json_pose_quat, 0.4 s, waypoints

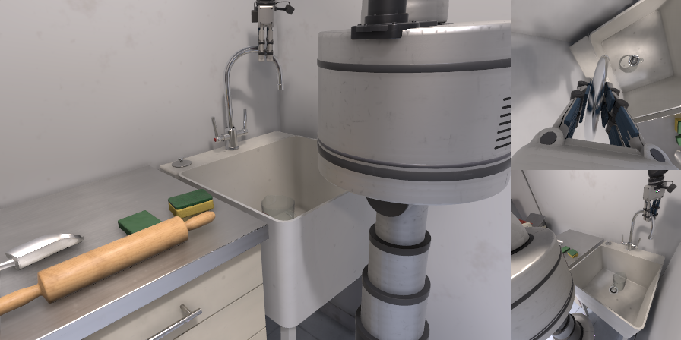R 656 -246 638, 14 -5 -99, -75 65 -14, 25. Camera -325 659 722, 71 -60 -36, -66 -75 -6
{"arm": {"position": [0.656, -0.246, 0.638], "rotation": [0.053, -0.416, 0.906, -0.053], "gripper": 0.025}}

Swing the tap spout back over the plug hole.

{"arm": {"position": [0.651, -0.240, 0.636], "rotation": [0.044, -0.397, 0.916, -0.043], "gripper": 0.020}}
